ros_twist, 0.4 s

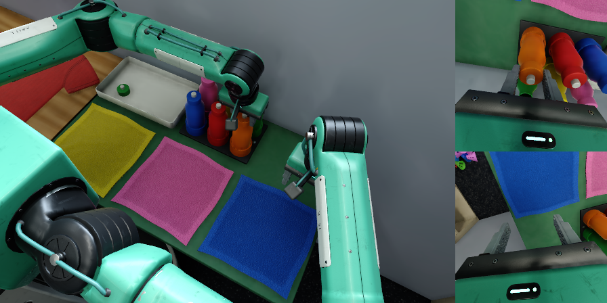R 419 -475 211, 1 2 -100, 0 100 2, 77. L 540 -247 164, 21 2 -98, -11 99 0, 40. Base. Camera 76 -476 841, 44 26 -86, 56 -83 4

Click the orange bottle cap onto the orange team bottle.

right_twist: {linear: {x: 0.000, y: 0.000, z: 0.000}, angular: {x: 0.00, y: 0.00, z: 0.00}}
right_gripper: {position: 0.078}
left_twist: {linear: {x: -0.002, y: 0.001, z: -0.017}, angular: {x: 0.00, y: 0.00, z: 0.00}}
left_gripper: {position: 0.030}
cmd_vel: {linear: {x: 0.000, y: 0.000}, angular: {z: 0.000}}
